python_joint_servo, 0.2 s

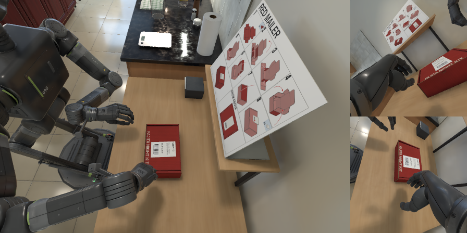R joints 79 56 -63 80 98 -86 -45, 513 -338 978, -8 -17 -98, 38 90 -19, 60, tips 15 9 124, 21 84 126, 4 84 125, -12 85 122, -27 87 109. L joints 45 -2 -85 111 -48 -112 69, 412 -72 953, 73 14 -67, -67 -8 -74, 16, tips 15 -31 124, 21 -61 126, 4 -62 125, -12 -62 121, -28 -65 109. Torso joints 281. Base. Camera 609 -492 1647, 1 57 -82, 99 9 7
right.servo_j([1.382, 0.983, -1.100, 1.391, 1.716, -1.493, -0.789])
right.gripper.move(0.060)
right.move_thumb(0.015, 0.009, 0.124)
right.move_index(0.021, 0.084, 0.126)
right.move_middle(0.004, 0.084, 0.125)
right.move_ring(-0.012, 0.085, 0.122)
right.move_little(-0.027, 0.087, 0.109)
left.servo_j([0.780, -0.030, -1.481, 1.937, -0.831, -1.954, 1.197])
left.gripper.move(0.016)
left.move_thumb(0.015, -0.031, 0.124)
left.move_index(0.021, -0.061, 0.126)
left.move_middle(0.004, -0.062, 0.125)
left.move_ring(-0.012, -0.062, 0.121)
left.move_little(-0.028, -0.065, 0.109)
torso.move(0.281)
base.move(0.000, 0.000, 0.000)

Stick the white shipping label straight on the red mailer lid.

finish()
